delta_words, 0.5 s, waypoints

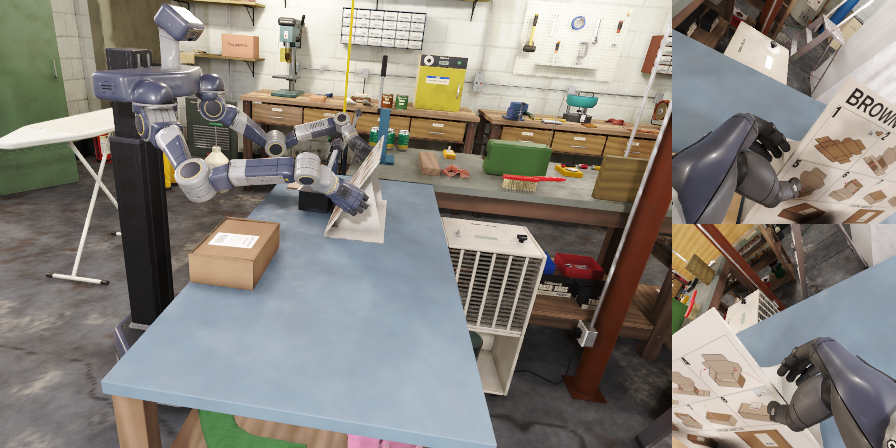R 85 421 1248, 15 41 90, 88 37 -31, 34, tips 15 23 124, 21 72 125, 4 72 125, -12 72 122, -28 76 110. L 141 425 1674, -10 42 -90, -93 -37 -7, 35, tips 15 -22 125, 21 -73 125, 4 -72 125, -12 -73 122, -28 -76 110. Base. Camera 575, 3 38 92, 100 -7 0

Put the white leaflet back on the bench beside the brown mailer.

R right 3 away 24 close 16t500507500i500490500m500490500r500491500l500491500 L left 3 near 23 tipaway 0 close 16t500491500i500508500m500510500r500510500l500509500
